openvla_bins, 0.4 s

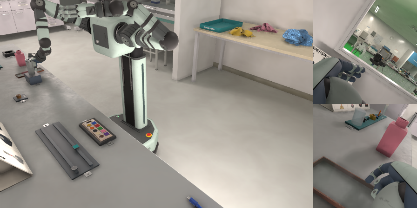R -828 -214 1634, -32 92 21, -70 -38 61, 35, tips 13 6 96, 13 71 97, 5 37 58, -8 34 52. L -376 -412 1053, -93 -15 33, 36 -47 81, 81, tips 13 10 103, 18 -89 104, 3 -89 105, -11 -90 102. Base. Camera 670, 0 -86 -52

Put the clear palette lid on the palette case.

128 125 126 128 128 128 64 128 128 128 128 128 128 128 128 127 128 128 127 128 128 128 128 128 128 255 128 128 128 128 128 128 128 128 128 128 128 128 128 128 128
